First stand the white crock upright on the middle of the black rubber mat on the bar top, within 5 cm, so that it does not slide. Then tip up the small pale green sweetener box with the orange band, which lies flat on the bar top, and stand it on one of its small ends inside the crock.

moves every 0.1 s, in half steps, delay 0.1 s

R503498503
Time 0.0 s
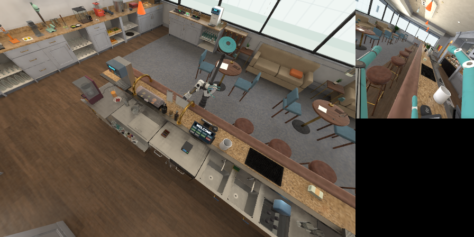C558 R674805571588507452452504412175t500404700i583548700m417548700e569877600

R504494505
R504486505e492494509
R505474506e490480516
R504462507e488468520
R504450507498500501500e491458521
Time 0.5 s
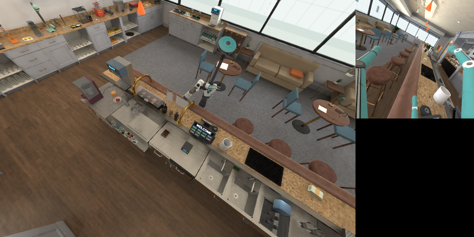C558 R674803571588507452452504412175t500404700i583548700m417548700e569875601

R504440505e493450519
R503430500e496440517
R504434502e496444517
R504438502e495448515
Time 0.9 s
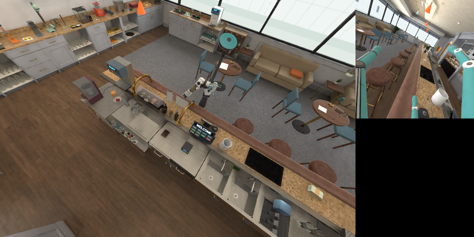C558 R674794572588507452452503412175t500404700i583548700m417548700e568866604

R503448500e493456516
R503448500e495456515
R503444500e493452514
R504448502e495456512
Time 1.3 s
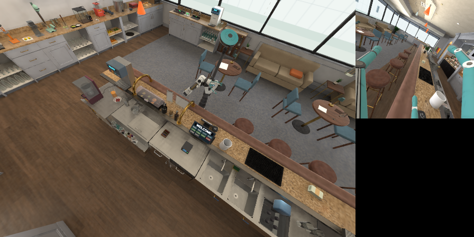C558 R674784572588507452452503412175t500404700i583548700m417548700e568856606

R504448502e495456512
R504448502e496456511
R504444502e493452511
R504450502e495458510
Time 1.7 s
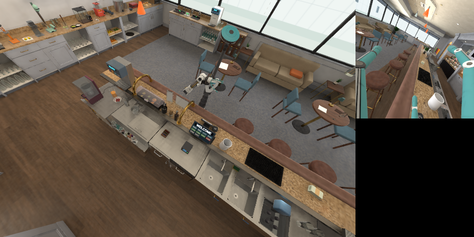C558 R674775572588507452452503412175t500404700i583548700m417548700e568847607

R504448502e495456510
R503444503e497452508
R503440503e495448510
R504444502e495448510
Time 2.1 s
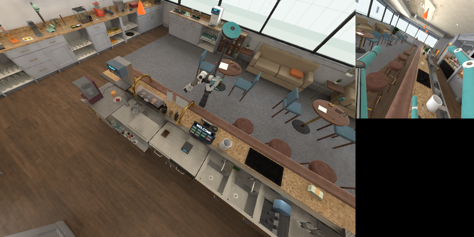C558 R674766571588507452452503412175t500404700i583548700m417548700e568838608

R504442502e492448509
R504444502e492450509
R503444503e492450509
R504452502e491458511
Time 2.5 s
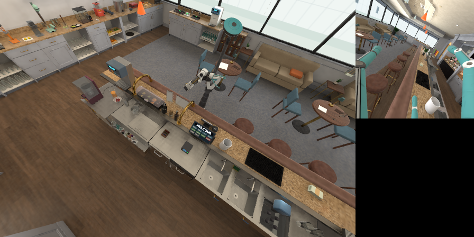C558 R674756571588507452452503412175t500404700i583548700m417548700e567828609

R504462502e491466511
R504474502e492478509
hold
hold
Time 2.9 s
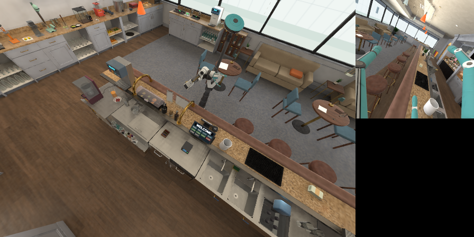C558 R674750571588507452452503412175t500404700i583548700m417548700e566820610

hold
R496500501503502500500
R484506500504504502500
R459518495508508503500
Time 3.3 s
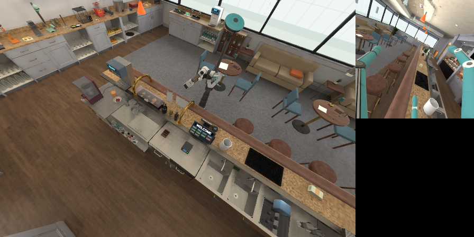C558 R674749571587507452452504413175t500404700i583548700m417548700e566820610

R438530492512514508500
R415542486518520511500
R403550485520522514500
R398556485521526516500
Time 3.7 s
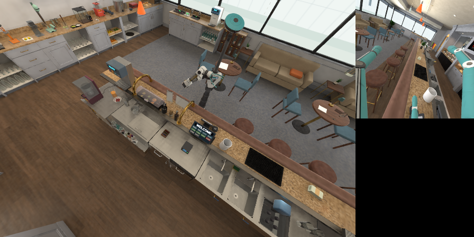C558 R662756568582515446444508418175t500404700i583548700m417548700e560821616

R396560486524526516500
R396562492526528518500
R395564495526528518500
R395564500526530518500
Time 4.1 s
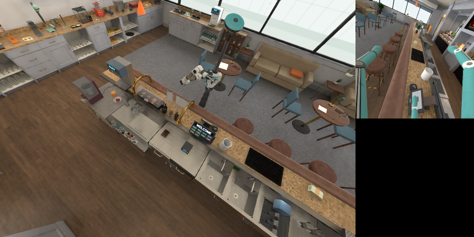C558 R642768565571530437431513429175t500404700i583548700m417548700e551821629

R396562505526530518500
R396560510526530518500
R395558516526528518500
R395558522526528518500
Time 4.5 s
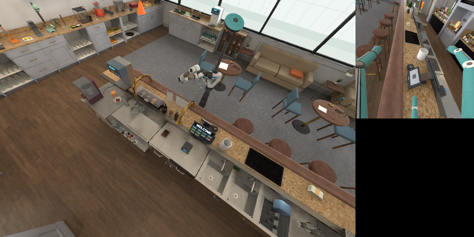C558 R623780565556547431419516444175t500404700i583548700m417548700e544820643

R394556527526528518500
R395554532527530519500
R395552537527530519500
R396550542526528518500
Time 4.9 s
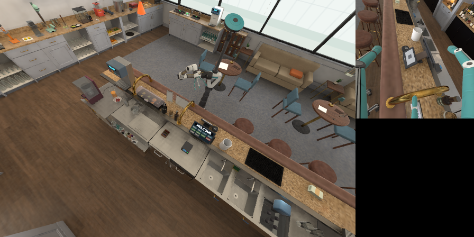C558 R602791570539562432409514461175t500404700i583548700m417548700e540817656

R396548547526528518500
R398544553526528518500
R399540557526530518500
R402538560526530518500
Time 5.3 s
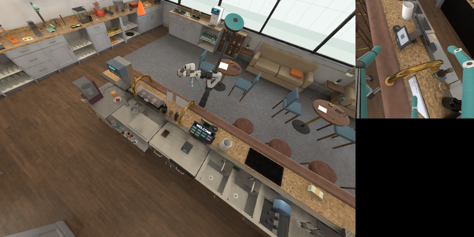C558 R583801578521575437403509478175t500404700i583548700m417548700e538814670

R401536566526528518500e501472591
R404530572526528518500e506470587
R405528576526528518500e509470587
R406526581526528518500e515460595
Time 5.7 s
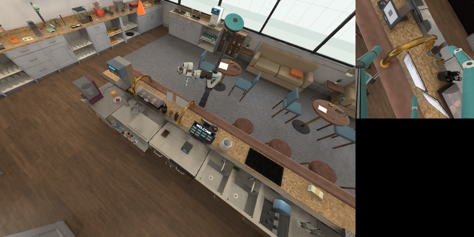C558 R564808590503585447400501496175t500404700i583548700m417548700e537810684

R407524582526530518500e527436614
R409520588526530518500e543410627
R415512591526528518500e559388631
R419508596526528518500e565394613
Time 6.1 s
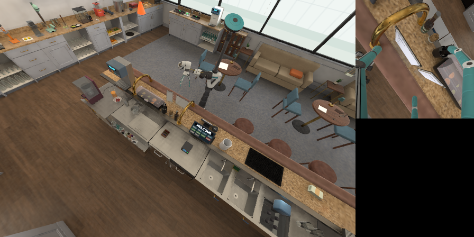C558 R546814605487591461401491513175t500404700i583548700m417548700e541801701

R423504595524528516500e567406593
R429504590523526515500e560424570
R437504577519522513500e547446552
R454502557515516511500
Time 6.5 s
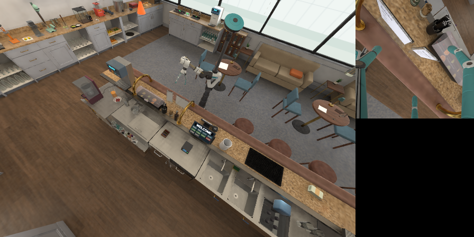C558 R531815622473594478406479526175t500404700i583548700m417548700e552783718

R470502536509512508500
R486500517
R495500507
hold
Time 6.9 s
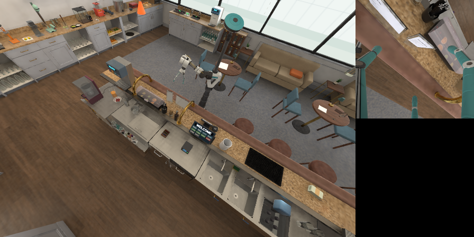C558 R525816629468594485409474531175t500404700i583548700m417548700e556778723

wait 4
R504496499
R506494498
hold
hold
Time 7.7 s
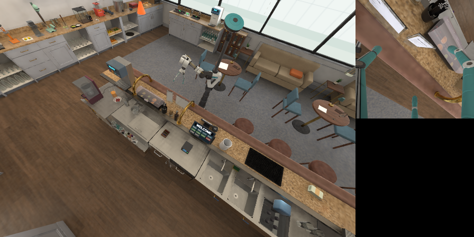C558 R525816629468593485409474531175t500404700i583548700m417548700e557778723

hold
hold
hold
B498498500
B494495501
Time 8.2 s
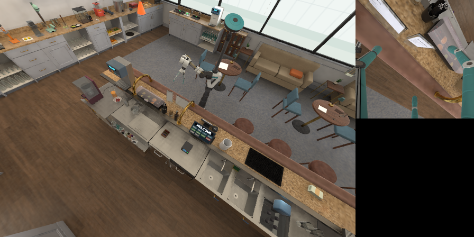C558 R526815628468593485409474531175t500404700i583548700m417548700e556778723

B490491501
B487487502
R498500504 B485484502
B482482502
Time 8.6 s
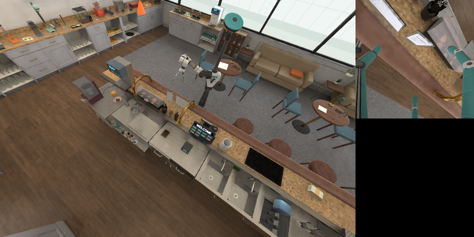C558 R523815632468593485409474531175t500404700i583548700m417548700e553778726

B478479502
B475476503
B472473503
B469471504
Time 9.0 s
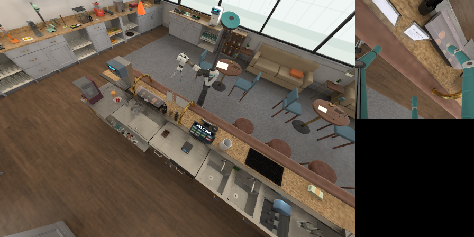C558 R515816641468593484408474530175t500404700i583548700m417548700e545779734

B466468504
B464465504
B462462504
B459460505
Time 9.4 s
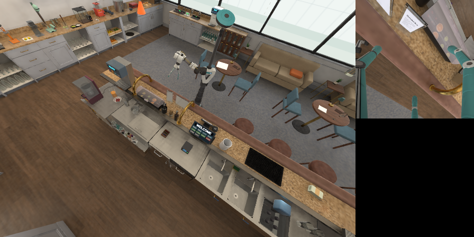C558 R503815654468593484408474529175t500404700i583548700m417548700e533778747

B457458505
B455456506
B453454506
B451453506
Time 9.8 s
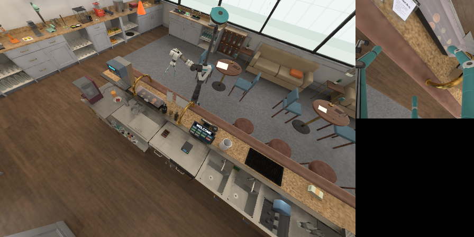C558 R487816671469593483407474527175t500404700i583548700m417548700e517778764

B449451506
B448449506
B446448506
B445447506
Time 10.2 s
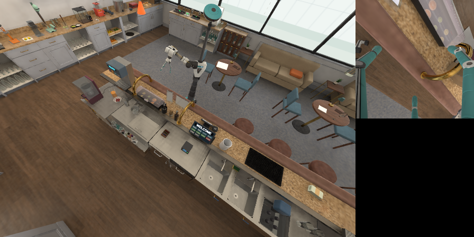C558 R469815690469593483407474526175t500404700i583548700m417548700e497778783

B444446507
B444445507
B443444507
B443444506
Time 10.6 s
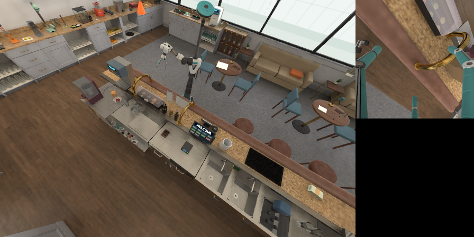C558 R448816710469593482407474524175t500404700i583548700m417548700e475778804

B442444507
B442444507
B442444507
B443444506
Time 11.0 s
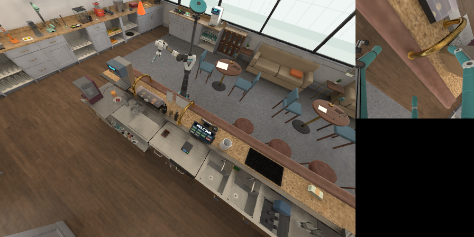C558 R427816731470593482406474522175t500404700i583548700m417548700e451778825

B444445507
B444445507
B445446507
B446447506
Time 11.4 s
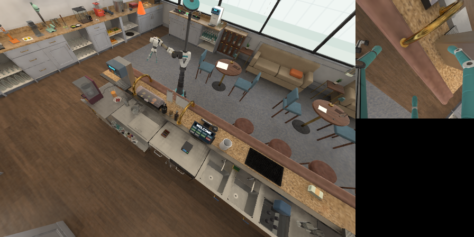C558 R405816751470593481406474520175t500404700i583548700m417548700e428778846

B447449506
B448451506
B450452506
B452453505
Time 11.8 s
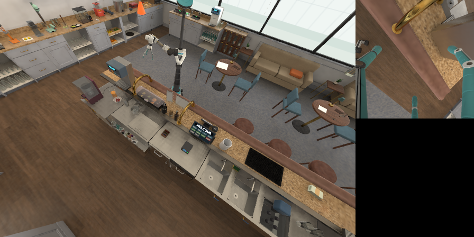C558 R385816770470594481405474519175t500404700i583548700m417548700e406778865

B454455505
B456457505
B458460505
B461462505
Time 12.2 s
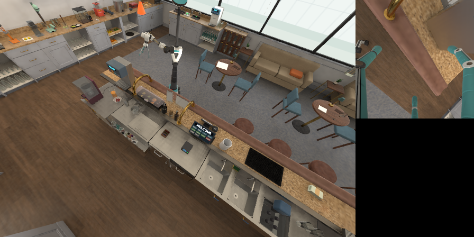C558 R367816785471593480405474517175t500404700i583548700m417548700e386778881

B463464505
B466466504
B468469504
B471472503
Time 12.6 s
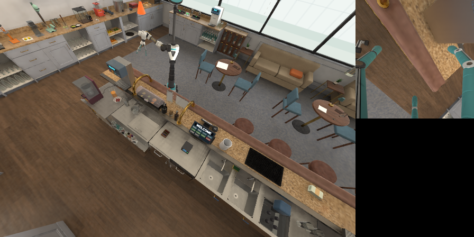C558 R352816797471593480405474516175t500404700i583548700m417548700e370778894

B474475503
B477478503
B480481502
B483484502
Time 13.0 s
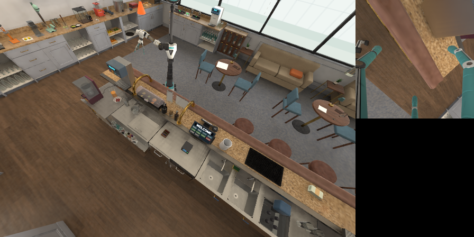C558 R342816806471593479405474515175t500404700i583548700m417548700e358778903

B486487502
B490490501
B493493501
B496496500
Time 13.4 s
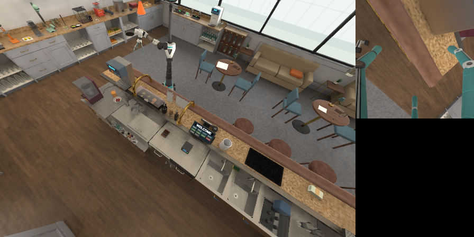C558 R337816810471593479405474515175t500404700i583548700m417548700e352778908

hold
B497498501
B494496503
B491494504
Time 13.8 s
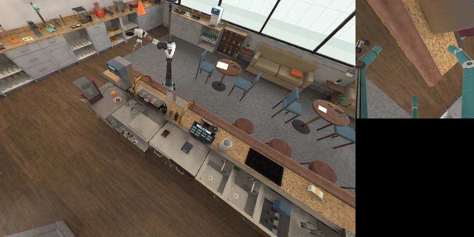C558 R337815811471593479405474515175t500404700i583548700m417548700e351778909

B488492505
B484490506
B480488508
B477487509
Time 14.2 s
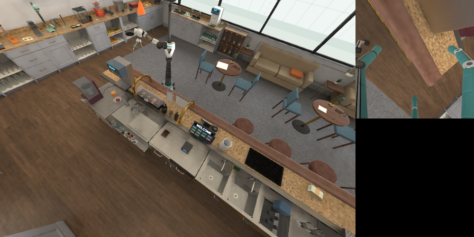C558 R334816813471594479404474513175t500404700i583548700m417548700e347778911

B474485510
B471483512
B469481513
B466479514
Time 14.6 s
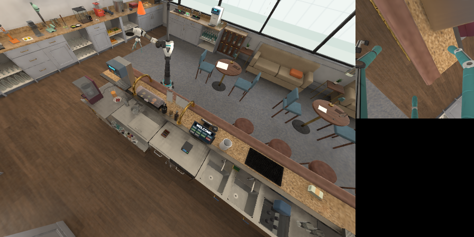C558 R329815819472593478404474510175t500404700i583548700m417548700e339778917

B463477515
B460475516
B457473517
B455472518
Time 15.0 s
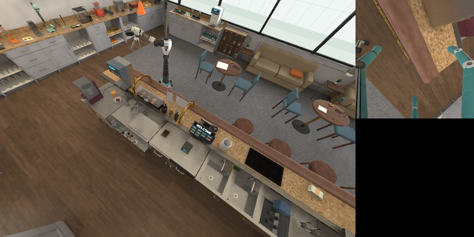C558 R321816827473593477404474506175t500404700i583548700m417548700e327778925

B452470519
B450469520
B448468521
B446467522
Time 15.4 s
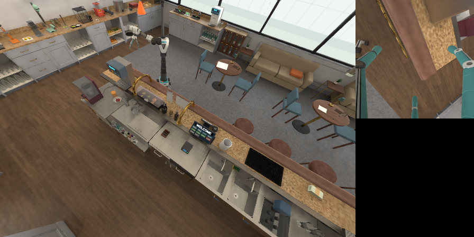C558 R310816836474593476404474501175t500404700i583548700m417548700e312778934

B444465523
B442463524
B440462524
B438461525
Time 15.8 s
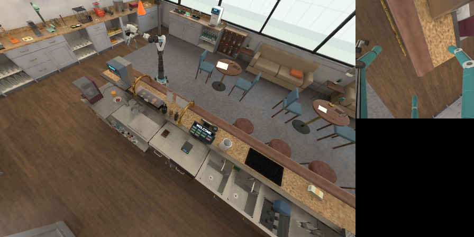C558 R297815847476593474404474494175t500404700i583548700m417548700e293778944

B437461525
B436460526
B435459526
B434458527
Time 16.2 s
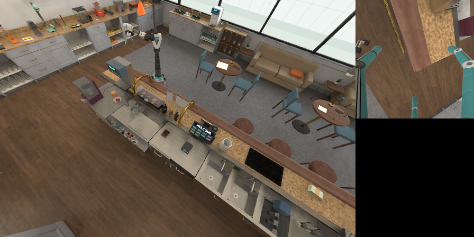C558 R282816858478593472404474487175t500404700i583548700m417548700e271778955

B433458527
B433458528
B432457528
B432457528
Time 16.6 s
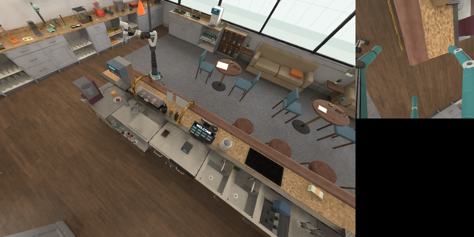C558 R265816868480593470406474480175t500404700i583548700m417548700e246778963

B431456528
B431456528
B431456528
B432457527
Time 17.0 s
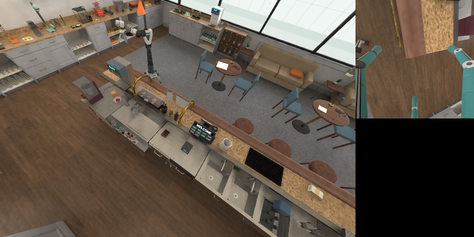C558 R246815876483593469408474472175t500404700i583548700m417548700e220778970

B432458527
B433458527
B433458527
B434458527
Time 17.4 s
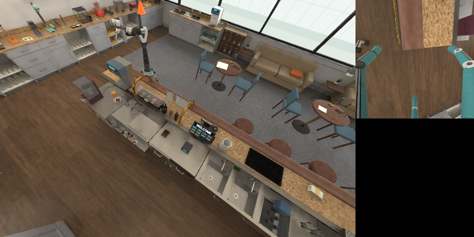C558 R228816884485593468410474465175t500404700i583548700m417548700e194778975

R503498500 B435459527
B437460526
B438461525
B439462524
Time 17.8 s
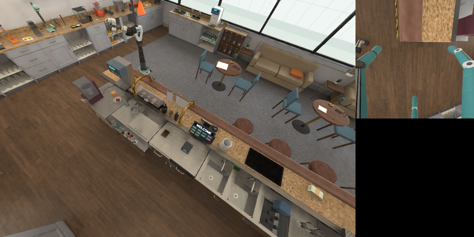C558 R209816889488593467413474459175t500404700i583548700m417548700e169778978

B441463524
B443464523
B444465523
B446466522
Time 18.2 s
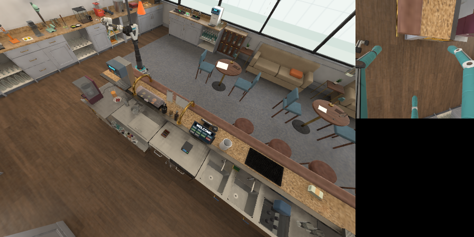C558 R193815893490593466416474453175t500404700i583548700m417548700e146778979

B448468521
B451470520
B453471519
B456472518
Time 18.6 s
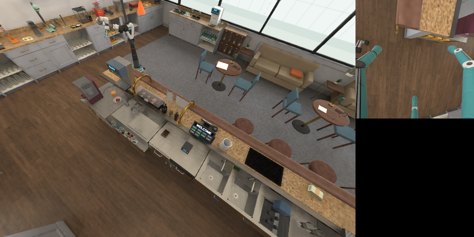C558 R178816895492593465419474448175t500404700i583548700m417548700e126778978

B458474517
B461476516
B463478515
B466479513
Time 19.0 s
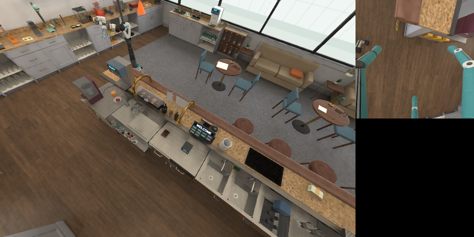C558 R166816896494593465421474444175t500404700i583548700m417548700e109778977

B469481512
B473483511
B476485510
B478487509
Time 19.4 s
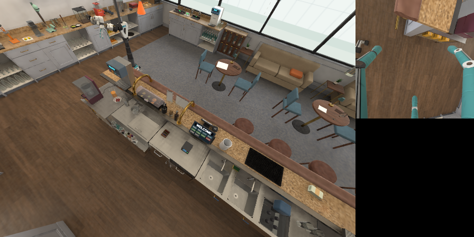C558 R157816897495593465423474441175t500404700i583548700m417548700e097778975

B481489507
B485491506
B489493505
B491495504
